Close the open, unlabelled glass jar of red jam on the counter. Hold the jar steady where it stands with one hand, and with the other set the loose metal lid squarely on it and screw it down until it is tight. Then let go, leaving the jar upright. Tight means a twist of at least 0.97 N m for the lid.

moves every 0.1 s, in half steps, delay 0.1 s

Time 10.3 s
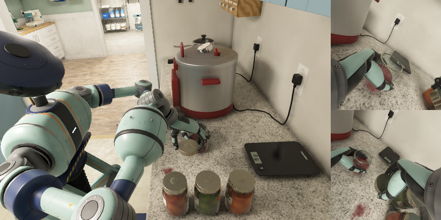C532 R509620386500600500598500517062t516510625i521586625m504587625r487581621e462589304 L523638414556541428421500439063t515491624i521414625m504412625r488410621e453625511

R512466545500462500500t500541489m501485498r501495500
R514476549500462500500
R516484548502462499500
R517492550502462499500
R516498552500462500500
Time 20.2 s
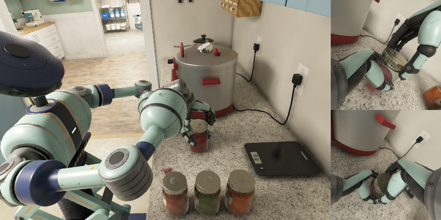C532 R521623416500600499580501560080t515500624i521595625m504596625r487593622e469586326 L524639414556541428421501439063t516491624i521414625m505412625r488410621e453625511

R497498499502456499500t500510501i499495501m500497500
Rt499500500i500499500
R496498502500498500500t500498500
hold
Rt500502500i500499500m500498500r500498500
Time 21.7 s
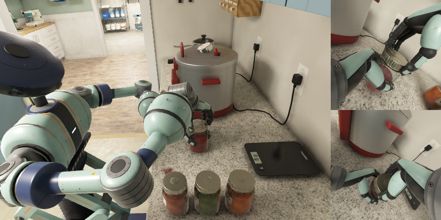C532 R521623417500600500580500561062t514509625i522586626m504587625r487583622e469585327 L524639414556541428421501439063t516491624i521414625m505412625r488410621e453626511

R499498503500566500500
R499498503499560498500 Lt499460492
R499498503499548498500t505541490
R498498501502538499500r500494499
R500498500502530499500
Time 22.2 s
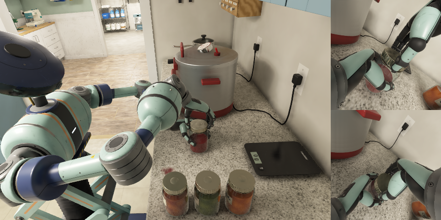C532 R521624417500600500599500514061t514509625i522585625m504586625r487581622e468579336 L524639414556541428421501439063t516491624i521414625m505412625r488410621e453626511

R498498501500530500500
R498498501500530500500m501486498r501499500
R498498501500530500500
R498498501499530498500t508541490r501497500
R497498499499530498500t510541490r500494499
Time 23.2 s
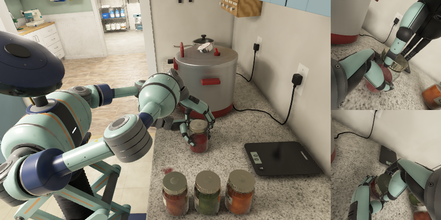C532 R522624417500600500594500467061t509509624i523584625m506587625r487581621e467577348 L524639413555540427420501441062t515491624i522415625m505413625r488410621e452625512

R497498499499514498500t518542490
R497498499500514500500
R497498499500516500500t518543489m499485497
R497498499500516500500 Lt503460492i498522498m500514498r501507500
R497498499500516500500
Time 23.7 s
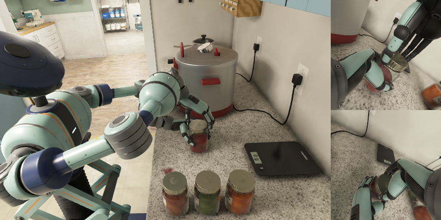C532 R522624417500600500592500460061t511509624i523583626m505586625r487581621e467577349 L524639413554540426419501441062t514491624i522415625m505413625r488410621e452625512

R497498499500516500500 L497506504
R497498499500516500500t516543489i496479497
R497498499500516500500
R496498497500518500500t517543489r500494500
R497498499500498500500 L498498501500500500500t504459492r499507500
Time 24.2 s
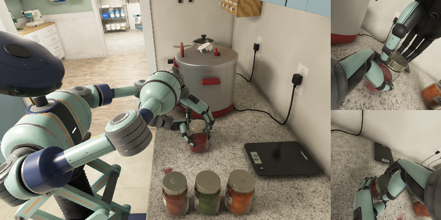C532 R522624418500600500588500452061t512509624i523583626m505587625r487581621e467577352 L523639413554540426419501442062t514491624i522415625m505413625r489410621e452625512

hold
hold
R496498500
Lt506459491i498522497
Rt509529496i498485499m499491499r501497500 Lt504473497i498514499m500509499r500505500
R497498499500502500500t502507500i499497500m500498500r500499500 Lt501493500i500503500m500502500r500501500
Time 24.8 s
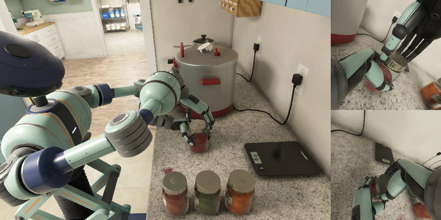C532 R522624417500600500590500456061t517509625i522584626m504586625r487580622e467577351 L523639413552540424417500444062t514491624i521415625m505413625r488410622e451625513

R497498499500498500500t500499500i500501500m500501500r500501500 Lt500501500i500499500m500499500r500499500
R497500499500496500500
R496498500500496500500t501500500i500501500m500501500r500501500 Li500499500m500499500r500499500
R496490500t501500500i500501500m500501500r500502500 Lt500499500i500499500m500499500r500498500
R496480500t501498500i500504500m500504500r500504500 Lt500502500i500497500m500496500r500496500
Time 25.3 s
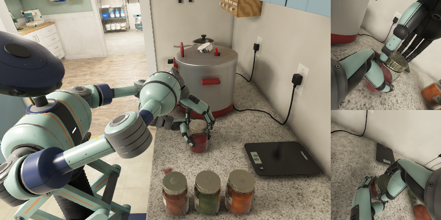C532 R522623417500600500591500459066t517505625i522585626m504588625r487581622e467576350 L524639413553541426419500442067t514494624i522413625m505411625r488409622e452625512

R493468499t499494499i499507500m500507500r500509500 Lt500507500i500493500m500493500r500493500
R490460498t498491499i499509500m500510500r500511500 Lt501511500i499489500m499490500r500491500
R484450494t498491500i499510500m500510500r501512500 Lt501511500i499490500m499489500r499489500
R478444490t499493500i499508500m500509500r501510500 Lt501509500i499491500m499489500r499491500
R472444487m500505500 Lt500508499i500493499
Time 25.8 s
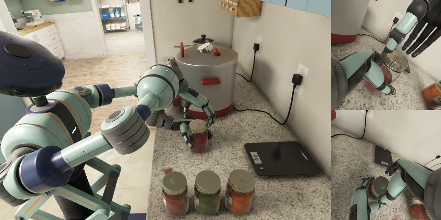C532 R520614417500600501591500459088t515495624i521598626m504600625r487595622e465571349 L524639413554540426419501442092t515506624i521400625m504399626r488396622e452625512

R466448485t500499500i500501500m500501500 L493498503t500505499
R461454483i500499500m500498500e489478485 L484496514
R458458480e483468483 L474494530i500497499
R452462478t500501501m500497500e484470479 L461490549
R451466476t500501500e481470478 L450484563i500497499
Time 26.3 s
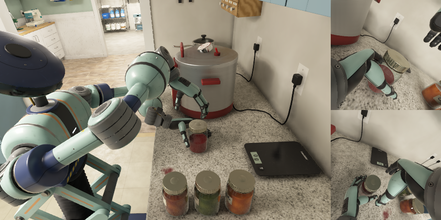C532 R512601412500600501591500459092t515493624i521599626m504601625r488600622e460561343 L520638418554540426419501442096t515513623i521396625m504394625r487393622e447624518

R456476481e482474480 L448478568
R463482482e488484484 L451474565
R472486487 L456470558
R480492490500500500500 L461470549
R489496494 L471472538
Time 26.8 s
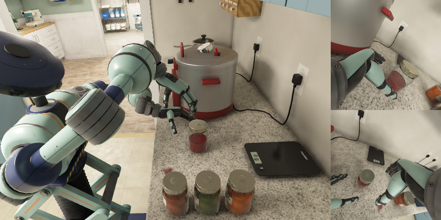C532 R503596408500600501591500459090t515494624i521599626m504599625r488600622e455555338 L508632434554540426419501441096t515513623i521394624m504394625r487393622e430618532

L479480525
L490488511
hold
hold
hold
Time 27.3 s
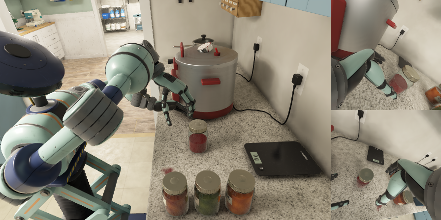C532 R502596407500600501591500459090t515494624i521599626m504599625r488600622e455555337 L505629439554541426419501442096t515513623i521394624m504394625r487393622e425616535

hold
hold
hold
hold
hold
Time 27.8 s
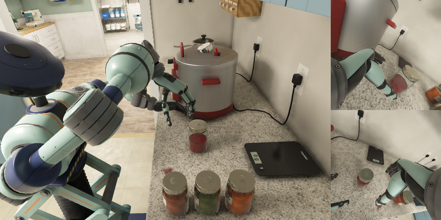C532 R502596407500600501591500459090t515494624i521599626m504599625r488600622e455555337 L505629439554540426419501442096t515513623i521394624m504394625r487393622e425616535

hold
hold
hold
hold
hold
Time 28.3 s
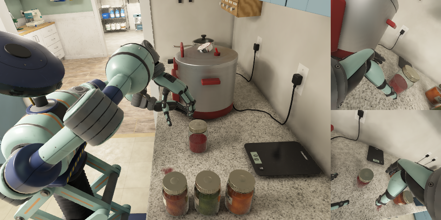C532 R502596407500600501591500459090t515494624i521599626m504599625r488600622e455555337 L505629439554541426419501442096t515513623i521394624m504394625r487393622e425616535

done
